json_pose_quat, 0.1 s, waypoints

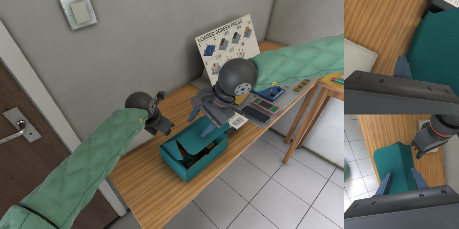R 804 13 195, 31 32 -90, 91 18 37, 53. L 922 73 98, 15 -40 -90, -94 -35 0, 0. Base. Camera 462 251 639, 67 -30 -68, -48 -87 -9
{"right": {"position": [0.804, 0.013, 0.195], "rotation": [0.022, 0.601, 0.766, 0.227], "gripper": 0.053}, "left": {"position": [0.922, 0.073, 0.098], "rotation": [0.126, 0.801, -0.557, 0.180], "gripper": 0.000}, "base": [0.000, 0.000, 0.000]}

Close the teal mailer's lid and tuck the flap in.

{"right": {"position": [0.805, 0.012, 0.195], "rotation": [0.022, 0.600, 0.766, 0.227]}, "left": {"position": [0.924, 0.052, 0.079], "rotation": [0.137, 0.763, -0.608, 0.171], "gripper": 0.001}}
